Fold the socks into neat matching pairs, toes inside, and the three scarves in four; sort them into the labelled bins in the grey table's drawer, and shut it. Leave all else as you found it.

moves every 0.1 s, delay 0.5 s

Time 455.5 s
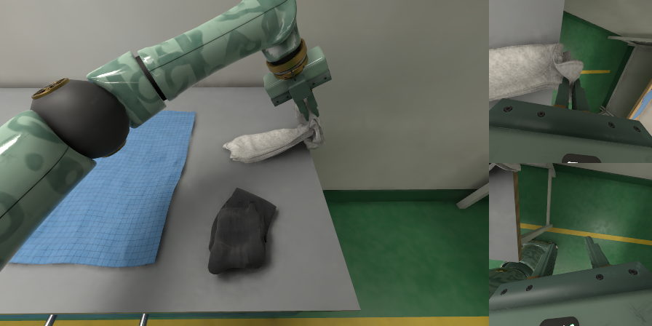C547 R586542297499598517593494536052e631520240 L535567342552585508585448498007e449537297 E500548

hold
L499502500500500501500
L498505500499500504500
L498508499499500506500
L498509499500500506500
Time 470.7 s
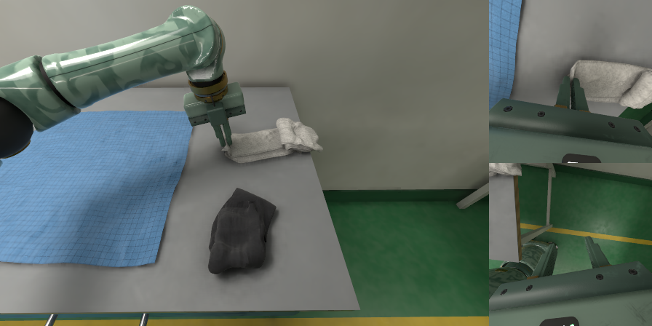C547 R586542298499598517593494536052e631521240 L483580335514599503597486520005e415535295 E500548

L482498499
L483498498
L483498498
L484498498
L485498498
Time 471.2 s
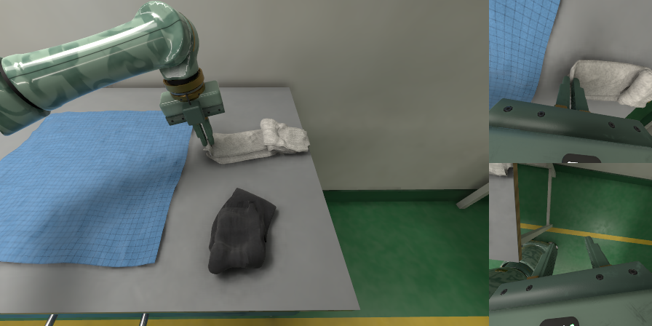C547 R586542298499598517593494536052e631521240 L473578334514599503597486520005e406535292 E500548

L486499498
L487499498
L489499499
L491499499
L494499499
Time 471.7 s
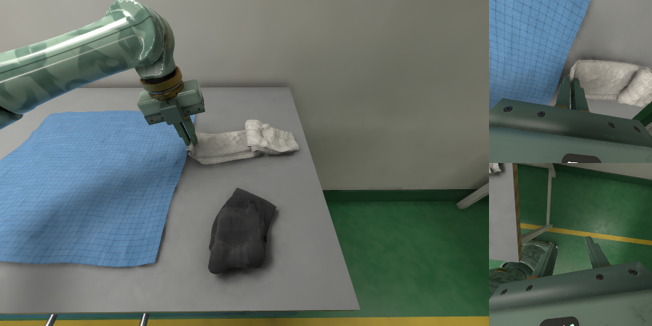C547 R586542298499598517593494536052e631521240 L464578334514599503597486520005e399535289 E500548

hold
hold
hold
hold
hold
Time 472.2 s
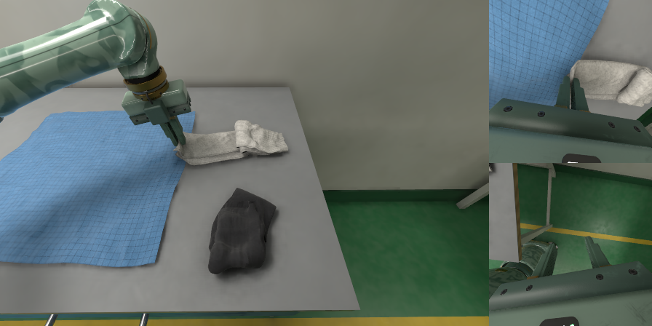C547 R586542298499598517593494536052e631521240 L458577333514599503597486520005e396535287 E500548

R493500503500501501500
R486501508499502501500
R481503511498502501500
R479503512498503502500
R477503513499504502500
R475504514499504502500
R474506515498503503500
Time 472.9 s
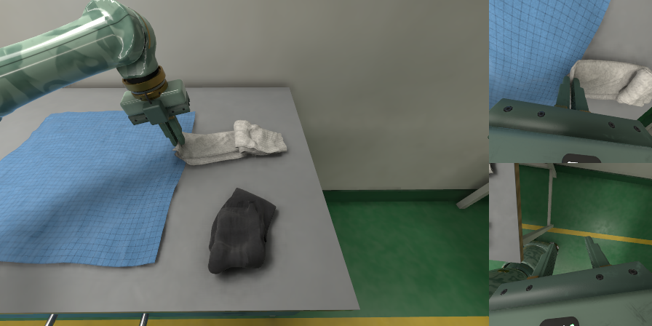C547 R583543299499599517594495534052e630519242 L458577333514599503597486520005e395535287 E500548

R473507516498503503500
R472507517498504503500
R471508517498505503500
R470509517498505503500
R470510518498504503500
